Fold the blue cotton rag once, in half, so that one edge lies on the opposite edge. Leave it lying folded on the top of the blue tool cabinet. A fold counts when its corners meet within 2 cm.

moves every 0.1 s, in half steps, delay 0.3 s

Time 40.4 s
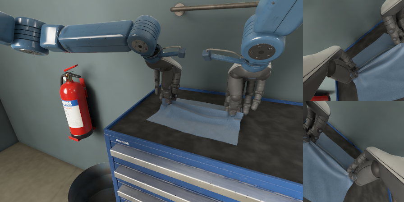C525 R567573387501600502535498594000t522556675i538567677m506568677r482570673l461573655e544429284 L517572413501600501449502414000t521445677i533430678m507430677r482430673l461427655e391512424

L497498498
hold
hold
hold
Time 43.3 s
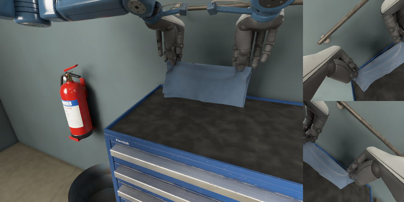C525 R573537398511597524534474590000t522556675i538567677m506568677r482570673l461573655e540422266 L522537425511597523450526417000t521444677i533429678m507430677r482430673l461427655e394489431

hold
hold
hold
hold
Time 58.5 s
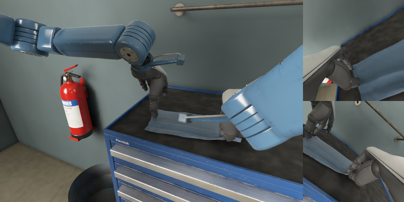C525 R554576360517592535532461586000t522556675i538567677m506569677r483570673l461573655e537450237 L504575400500600500476500403086t520469677i534320660m506403678r479321660l453337634e393513421

hold
hold
hold
L492504498499500502500
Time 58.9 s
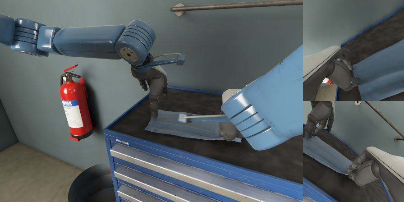C525 R554576360517592535532461586000t522556675i538567677m506569677r483570673l461573655e537450237 L504575400500600500476500403087t520469677i534319660m506403678r478318659l453337634e393513421

L488510497497500501500
L489514498
L494514499
L497512498
L499510497
L498506499
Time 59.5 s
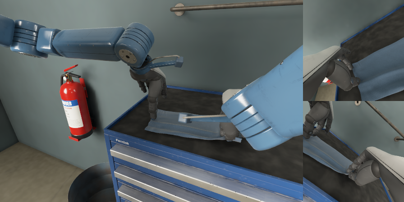C525 R554576360517592535532461586000t522556675i538567677m506569677r483570673l461573655e537450237 L502577400500600499476499403087t520469677i534319660m506403678r478318659l453337634e392514422

L497508498
hold
hold
Lt499513500
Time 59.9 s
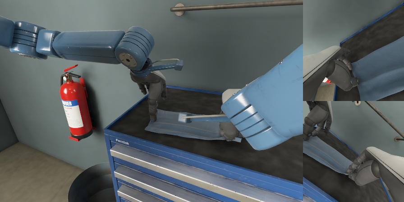C525 R554576359517592535532461586000t522556675i538567677m506569677r482570673l461573655e537450237 L503579400500600499476499403086t520469676i534319660m506404677r478318659l453337634e392515421

hold
L497508498
hold
hold
hold
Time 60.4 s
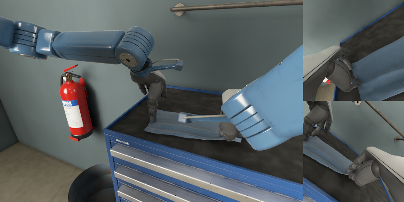C525 R554576360517592535532461586000t522556675i538567677m506569677r482570673l461573655e537450237 L503579400500600499476499403093t519476676i534319660m506405677r478318659l453337634e392515421

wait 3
Lt500507500
Lt499513500
hold
Lt499510500
hold
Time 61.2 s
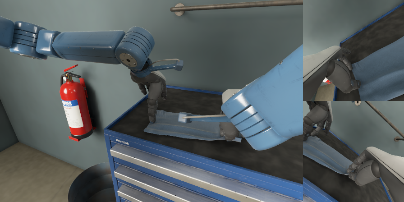C525 R554576360517592535532461586000t522556675i538567677m506569677r483570673l461573655e537450237 L503579400500600499476499403096t519480676i534319660m506405676r478318659l453337634e392515421

hold
hold
hold
hold
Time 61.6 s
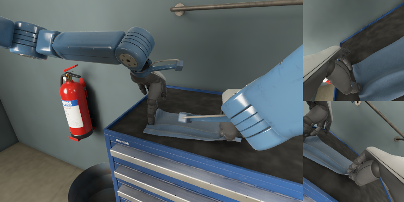C525 R554576360517592535532461586000t522556675i538567677m506569677r483570673l461573655e537450237 L503579400500600499476499403106t517489676i534319660m506406676r478318659l453337634e392515421

hold
hold
Lt498515501
hold
Lt498513500
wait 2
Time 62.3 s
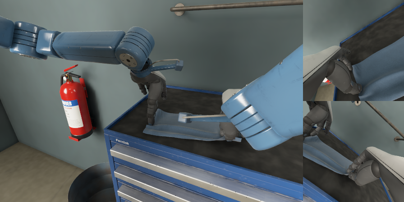C525 R554576360517592535532461586000t522556675i538567677m506569677r483570673l461573655e537450237 L503579400500600499476499403111t516495677i534319660m506406676r478318659l453337634e392515421

hold
hold
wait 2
L497500498
L497494498
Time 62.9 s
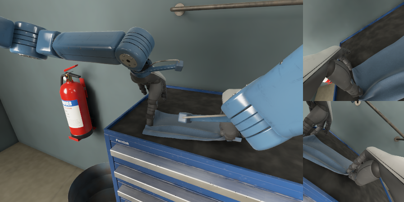C525 R554576359517592535532461586000t522556675i538567677m506569677r483570673l461573655e537450237 L503579400500600499476499403119t515503677i534319660m506406676r478318659l453337634e392515421

L496488500
L493482503
L491476504
L488472504e502484508
L485472505
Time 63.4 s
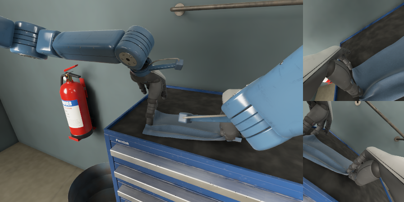C525 R554576360517592535532461586000t522556675i538567677m506569677r482570673l461573655e537450237 L502578400500600499476499403121t515504677i534319660m506403678r478318659l453337634e392515421

L487474506
L490480505
L493484503
hold
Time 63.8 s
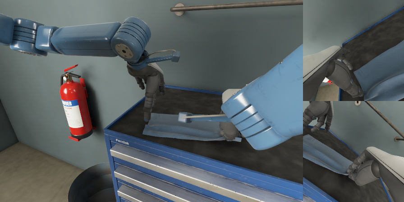C525 R554576360517592535532461586000t522556675i538567677m506569677r482570673l461573655e537450237 L500573401500600499476499403122t515504677i534319660m506403678r478318659l453337634e391513424

hold
hold
R498496496t503530487i491487494m500495496r499504500l499503501 L494494499t507495500i496547518m500470501r504541514l507524516
Rt501506496i493503499m499512500r499515501l498513502 L494490499r504546514
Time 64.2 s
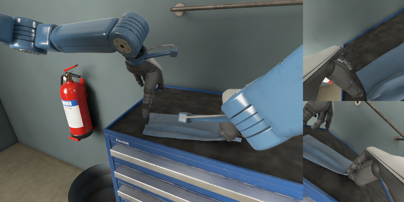C525 R554576360517592535532461586000t522556675i538567677m506569677r483570673l461573655e537450237 L500571402500600499476499403122t515504677i534319660m506403678r478318659l453337634e390512425

R497496493t500478502i494528502m499533503r499530501l499531501 L492486498503502499500t505496500i497538512
R497496493t501467503i499538502m500535501r500533501l501533499 L490480496i499512502m500488499r501515501l503510505
R497496493t501467503i498532500m500526500r501521499 L486474496506502499500l501506503
R498494492t500485500r501511498l502510498 L484470495506502499500r500503500
R503486483496500502500t500491500 L484468495506504499500
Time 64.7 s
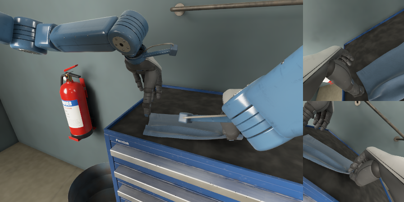C525 R554576359517592535532461586002t520556674i532576678m505582678r481585674l459587657e537449237 L499570402500600499475499403109t521499677i530364678m506375679r482361672l459359649e390511425

R510474476491500504500t500494500 L484464495506504499500e503478511
R515460472488500504500t500498500 L482462496506504499500
R514454469487500506500t500501500 L482464496506504499500
R517442475490500505500t500502500 L483466497506504499500
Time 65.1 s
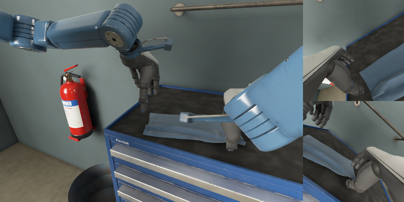C525 R554575357516593534532462587060t521526677i530607678m506607678r482608672l461610655e536446236 L497564401501600503474503404110t521499677i530368678m506368678r482367672l461367653e389510427

R519432481491500504500 L484468495
R522422488491500504500e476430501 L486472496504502500500
R522418490492500505500e474432500 L489478495
R519428493493500503500e477448500 L490484496503502499500
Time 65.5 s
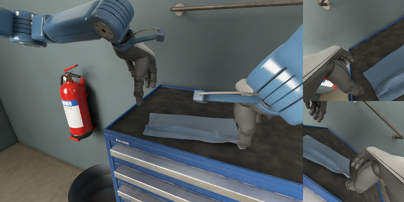C525 R558566351513596526534471589062t521525677i530607678m506608678r482608672l461610655e533433236 L494557400503600507471508405110t521499677i530368678m506368678r482367672l461367653e388506430

R513446494e483466497 L492488498
R505470496e494488499
Re502502501
hold
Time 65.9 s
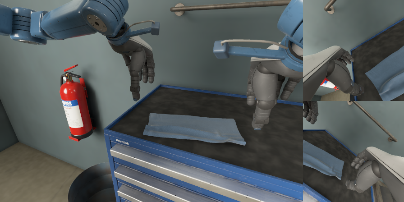C525 R563551349510597521534477591061t521525677i530608678m506608678r482608672l461610655e527418235 L492553400503599510470510405110t521499677i530368678m506368678r482367672l461367653e388504431

R498500499500500500500
hold
R496496500
hold
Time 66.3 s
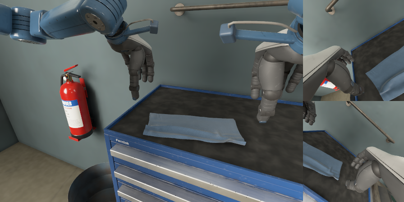C525 R564548348510597520534477591061t521525677i530608678m506608678r482608672l461610655e525415235 L492552400503599510469510405110t521499677i530368678m506368678r482367672l461367653e388503431

hold
hold
hold
hold
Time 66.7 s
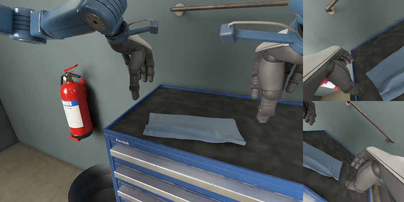C525 R564548348510597520534477591061t521525677i530608678m506608678r482608672l461610655e525415235 L492552400503599510469510405110t521499677i530368678m506368678r482367672l461367653e387503431

hold
hold
hold
hold
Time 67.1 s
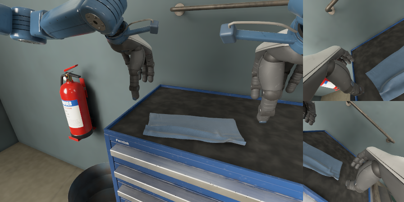C525 R564548348510597520534477591061t521525677i530608678m506608678r482608672l461610655e525415235 L492552400503599510469510405110t521499677i530368678m506368678r482367672l461367653e388503431

hold
hold
hold
hold
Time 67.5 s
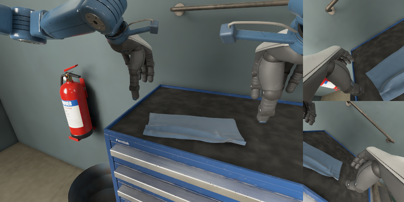C525 R564548348510597520534477591061t521525677i530608678m506608678r482608672l461610655e525415235 L492552400503599510469510405110t521499677i530368678m506368678r482367672l461367653e388503431

done
